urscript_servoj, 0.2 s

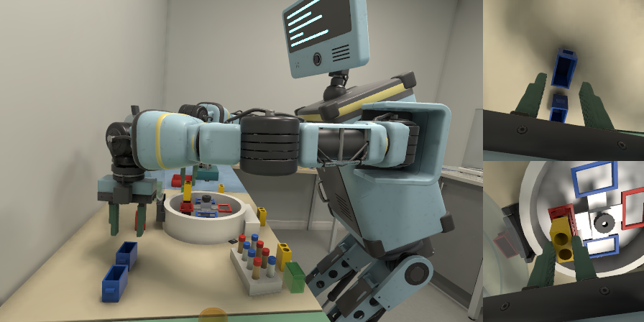R joints 116 2 -85 67 -94 94 145, 557 33 148, 1 0 -100, -98 -17 -1, 22. L joints 114 33 -93 62 90 -85 -56, 641 282 90, 0 0 -100, -100 -9 0, 44. Torso joints 395. Base. Camera 415 819 366, -3 -99 -17, -99 1 10
servoj([2.0174, 0.0338, -1.4767, 1.1741, -1.6470, 1.6361, 2.5326]) # right
rq_move(203) # right
servoj([1.9950, 0.5720, -1.6168, 1.0871, 1.5637, -1.4821, -0.9688]) # left
rq_move(152) # left
set_torso([0.395])
set_base([0.000, 0.000, 0.0000])

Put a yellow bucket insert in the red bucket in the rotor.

servoj([1.9983, 0.0360, -1.4856, 1.1766, -1.6594, 1.6171, 2.5329]) # right
rq_move(223) # right
